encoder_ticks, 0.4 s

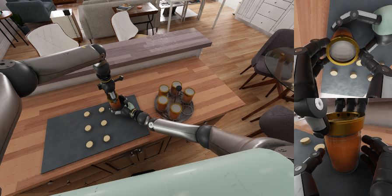R joints 28 16 -73 68 17 7 129, 621 104 52, 70 70 -13, 71 -70 0, 79, tips 0 -49 145, 23 47 147, 0 47 147, -23 47 147. L joints 87 13 -106 63 -74 6 159, 626 110 124, 0 0 -100, -95 -31 0, 65, tips 0 41 145, 23 -35 147, 0 -42 147, -23 -35 147. Torso joints 931. Base. Camera 129 -14 738, 58 -12 -80, -19 -98 0
2369,2228,1218,2823,2244,2130,3511,79,0,-49,145,23,47,147,0,47,147,-23,47,147,3043,2201,839,2759,1209,2111,3852,65,0,41,145,23,-35,147,0,-42,147,-23,-35,147,931,0,0,2048

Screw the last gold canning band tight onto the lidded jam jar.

2369,2228,1218,2822,2244,2130,3511,64,0,-40,145,23,38,147,0,39,147,-23,38,147,3043,2199,828,2756,1218,2116,3802,50,0,12,138,23,-20,143,0,-22,144,-23,-19,144,931,0,0,2048
